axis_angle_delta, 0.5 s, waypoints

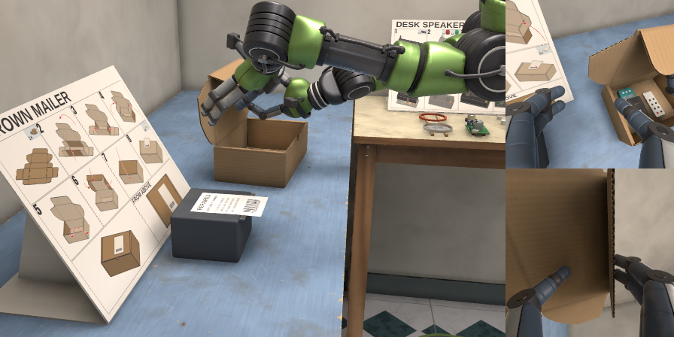R 634 -20 980, 99 -1 16, -16 0 99, 59, tips 0 -36 146, 12 39 147, -12 39 147. L 615 196 984, 64 -27 -72, -38 -93 1, 70, tips 0 44 146, 12 -43 147, -12 -43 147. Base. Camera 280 1172 1252, 26 -90 -35, -96 -28 -1

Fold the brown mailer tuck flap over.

right position: 0.1 0.0 -0.2; rotation: -0.36 0.80 -0.47 0.3; gripper: 4.1; thumb: 0.0 0.0 0.0; index: 0.0 -0.8 -0.1; middle: 0.0 -0.8 -0.1
left position: 0.0 0.0 0.0; gripper: 7.0; thumb: 0.0 0.0 0.0; index: 0.0 0.0 0.0; middle: 0.0 0.1 0.1
base: 0.0 0.0 0.0
